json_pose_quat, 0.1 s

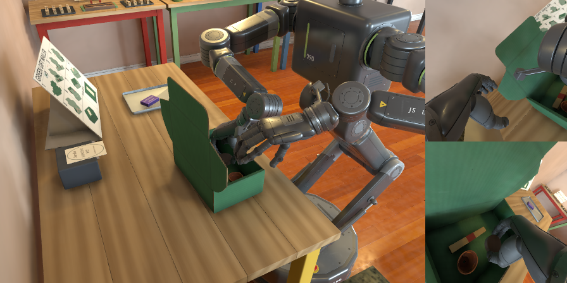R 423 42 852, -1 0 -100, 57 -82 0, 37, tips 15 19 124, 24 70 126, 6 72 125, -10 43 56, -22 42 51. L 452 248 1009, 37 -14 -92, -86 31 -40, 73, tips 15 -3 124, 21 -91 126, 4 -91 125, -13 -91 122, -27 -92 108. Base. Camera 783 714 1463, -35 -73 -59, -90 43 -1
{"right": {"position": [0.423, 0.042, 0.852], "rotation": [0.000, -0.955, -0.298, 0.003], "gripper": 0.037, "thumb": [0.015, 0.019, 0.124], "index": [0.024, 0.070, 0.126], "middle": [0.006, 0.072, 0.125], "ring": [-0.010, 0.043, 0.056], "little": [-0.022, 0.042, 0.051]}, "left": {"position": [0.452, 0.248, 1.009], "rotation": [0.113, -0.561, 0.803, -0.168], "gripper": 0.073, "thumb": [0.015, -0.003, 0.124], "index": [0.021, -0.091, 0.126], "middle": [0.004, -0.091, 0.125], "ring": [-0.013, -0.091, 0.122], "little": [-0.027, -0.092, 0.108]}, "base": [0.000, 0.000, 0.000]}

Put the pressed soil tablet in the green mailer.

{"right": {"position": [0.423, 0.041, 0.816], "rotation": [0.000, -0.954, -0.298, 0.002], "gripper": 0.022, "thumb": [0.016, 0.035, 0.121], "index": [0.023, 0.064, 0.124], "middle": [0.006, 0.064, 0.123], "ring": [-0.010, 0.044, 0.055], "little": [-0.021, 0.041, 0.051]}, "left": {"position": [0.452, 0.248, 1.010], "rotation": [0.114, -0.561, 0.803, -0.168], "middle": [0.004, -0.090, 0.125], "ring": [-0.013, -0.091, 0.121]}}
